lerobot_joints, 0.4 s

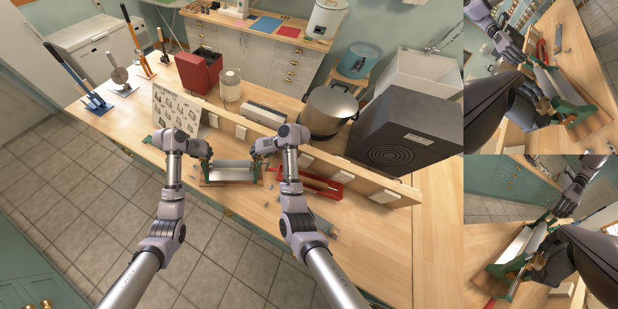R joints 37 -3 77 37 -102 -80, 594 -138 242, 15 3 -99, -1 100 3, 30, tips 15 24 124, 22 69 125, 5 69 125, -12 65 121, -32 64 110. L joints 33 -4 83 33 -101 -82, 590 143 243, 23 1 -97, 0 100 1, 30, tips 15 -25 124, 23 -70 125, 5 -70 125, -13 -69 122, -32 -66 109. Torso joints 796. Base. Head 0 60. Camera 227 0 902, 50 0 -87, 0 -100 0
{"right_j1.pos": 36.9, "right_j2.pos": -3.0, "right_j3.pos": 77.3, "right_j4.pos": 37.0, "right_j5.pos": -102.1, "right_j6.pos": -79.7, "right_grip.pos": 31, "right_thumb_x.pos": 15.3, "right_thumb_y.pos": 23.9, "right_thumb_z.pos": 124.0, "right_index_x.pos": 22.4, "right_index_y.pos": 68.8, "right_index_z.pos": 125.0, "right_middle_x.pos": 5.0, "right_middle_y.pos": 68.9, "right_middle_z.pos": 125.5, "right_ring_x.pos": -12.4, "right_ring_y.pos": 65.1, "right_ring_z.pos": 120.9, "right_little_x.pos": -31.7, "right_little_y.pos": 64.4, "right_little_z.pos": 109.6, "left_j1.pos": 33.5, "left_j2.pos": -3.8, "left_j3.pos": 83.5, "left_j4.pos": 33.5, "left_j5.pos": -101.0, "left_j6.pos": -81.7, "left_grip.pos": 31, "left_thumb_x.pos": 15.1, "left_thumb_y.pos": -25.1, "left_thumb_z.pos": 123.9, "left_index_x.pos": 22.6, "left_index_y.pos": -70.1, "left_index_z.pos": 125.0, "left_middle_x.pos": 5.0, "left_middle_y.pos": -70.4, "left_middle_z.pos": 125.4, "left_ring_x.pos": -12.7, "left_ring_y.pos": -68.8, "left_ring_z.pos": 121.6, "left_little_x.pos": -32.1, "left_little_y.pos": -66.4, "left_little_z.pos": 109.3, "t1.pos": 795.7, "forward.pos": 0.0, "left.pos": 0.0, "turn_left.pos": 0.0, "pan.pos": 0.0, "tilt.pos": 60.1}

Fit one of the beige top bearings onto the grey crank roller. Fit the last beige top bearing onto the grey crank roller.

{"right_j1.pos": 36.7, "right_j2.pos": -3.0, "right_j3.pos": 76.5, "right_j4.pos": 36.8, "right_j5.pos": -101.2, "right_j6.pos": -80.3, "right_grip.pos": 16, "right_thumb_x.pos": 16.2, "right_thumb_y.pos": 31.8, "right_thumb_z.pos": 122.8, "right_index_x.pos": 22.4, "right_index_y.pos": 63.7, "right_index_z.pos": 124.0, "right_middle_x.pos": 5.0, "right_middle_y.pos": 65.8, "right_middle_z.pos": 124.5, "right_ring_x.pos": -12.4, "right_ring_y.pos": 66.1, "right_ring_z.pos": 120.9, "right_little_x.pos": -32.1, "right_little_y.pos": 64.2, "right_little_z.pos": 109.6, "left_j1.pos": 33.1, "left_j2.pos": -3.8, "left_j3.pos": 82.5, "left_j4.pos": 33.3, "left_j5.pos": -99.9, "left_j6.pos": -82.4, "left_grip.pos": 16, "left_thumb_x.pos": 16.2, "left_thumb_y.pos": -32.4, "left_thumb_z.pos": 122.7, "left_index_x.pos": 22.6, "left_index_y.pos": -65.3, "left_index_z.pos": 124.0, "left_middle_x.pos": 5.0, "left_middle_y.pos": -67.7, "left_middle_z.pos": 124.7, "left_ring_x.pos": -12.7, "left_ring_y.pos": -67.9, "left_ring_z.pos": 121.5, "left_little_x.pos": -32.3, "left_little_y.pos": -66.2, "left_little_z.pos": 109.3, "t1.pos": 795.8, "forward.pos": 0.0, "left.pos": -0.1, "turn_left.pos": 0.0, "pan.pos": 0.0, "tilt.pos": 60.1}
